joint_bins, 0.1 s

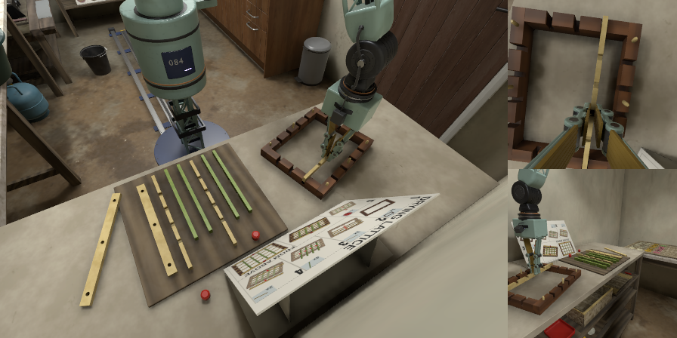R joints -20 54 98 0 28 -87, 792 271 56, 0 0 -100, 96 28 -1, 9. Torso joints 221. Camera 1128 -228 680, -51 32 -80, 49 87 3

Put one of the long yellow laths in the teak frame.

128 129 127 128 127 128 0 128
